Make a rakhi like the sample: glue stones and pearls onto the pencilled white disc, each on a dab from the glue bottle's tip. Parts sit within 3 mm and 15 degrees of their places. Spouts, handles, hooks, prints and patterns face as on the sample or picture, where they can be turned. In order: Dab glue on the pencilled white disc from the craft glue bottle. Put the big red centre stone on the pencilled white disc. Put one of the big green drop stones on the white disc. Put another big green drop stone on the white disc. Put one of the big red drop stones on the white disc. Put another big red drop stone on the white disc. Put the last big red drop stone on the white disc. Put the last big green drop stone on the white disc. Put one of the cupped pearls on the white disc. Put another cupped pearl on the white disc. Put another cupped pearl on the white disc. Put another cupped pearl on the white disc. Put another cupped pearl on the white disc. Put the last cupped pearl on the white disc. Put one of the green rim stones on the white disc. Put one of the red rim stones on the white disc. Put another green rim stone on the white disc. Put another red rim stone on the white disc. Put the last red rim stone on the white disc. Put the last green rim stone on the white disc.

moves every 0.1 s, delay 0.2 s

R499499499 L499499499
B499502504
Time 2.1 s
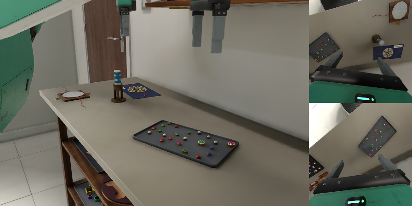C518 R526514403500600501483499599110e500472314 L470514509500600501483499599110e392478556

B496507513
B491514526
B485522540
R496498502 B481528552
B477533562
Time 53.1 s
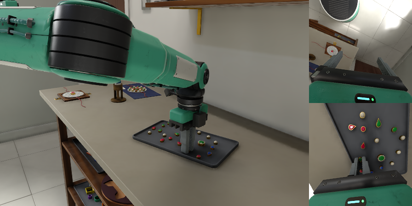C518 R521587417500600500573500568011e474506341 L334514569500600501428499569110e243477560

R476480524500503500500
R466486535500504500500
R461494540500506500500e511496522
R460498542500506500500e513494526
R460498542500506500500e515495531
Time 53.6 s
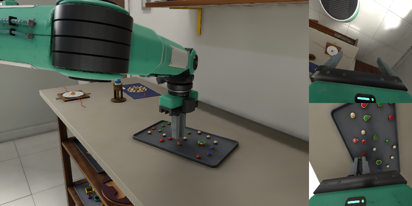C518 R515580424500600500575500566011e475505343 L334514569500600501428499569110e243477560

R460499541500506500500e514496532
R460499541501507500500
R460499541501507500500
R460499542500506500500
R460499542500506500500
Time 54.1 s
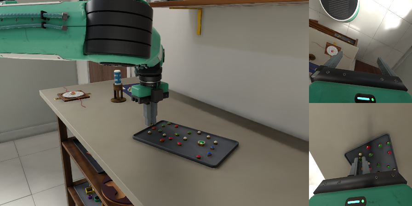C518 R493579448500600500582500557011e482502358 L334514569500600501428499569110e244478560

R460498542500507500500e510498547
R460499541501507501500e507495551
R460499541501506501500e505496551
R461499541501506500500
R460499541500506500500
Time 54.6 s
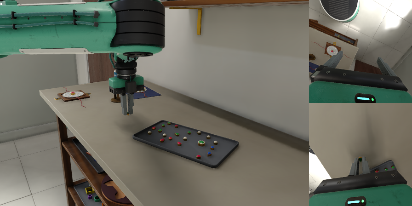C518 R475579469500600500588500547011e488501382 L334514569500600501428499569110e243477560

R461499541500506500500
R460499542500507500500e493501555
R460499541501507500500e489500556
R461498541501506500500e486501554
R461498541501506500500e483502554
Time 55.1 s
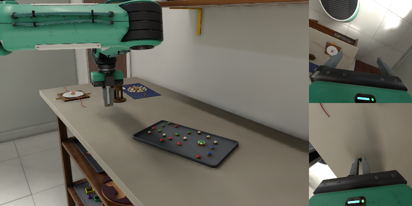C518 R453579493500600500593500536011e488502410 L334514569500600501428499569110e243477560

R461500541500506500500e480506553
R461498541501506500500e477502551
R460501540501506500500
R461498541501507500500
R461498541500507500500
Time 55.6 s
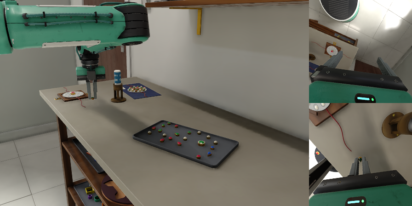C518 R435578514500600500596500526011e479502438 L334514569500600501428499569110e243477560

R461499541500506500500
R461499541501506500500
R463499538501506500500
R467500533501507500500
R476503524501506500500
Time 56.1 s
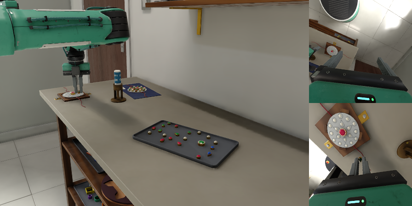C518 R413578538500600499599500514011e463505462 L334514569500600501428499569110e243477560

R486506514501505500500
R495507505501503500500
R499506501
R500504499
hold
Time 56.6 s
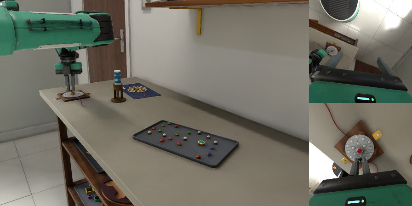C518 R402581550500600500600500504011e452508473 L334514569500600501428499569110e244477560

hold
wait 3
R501499498
hold
hold
hold
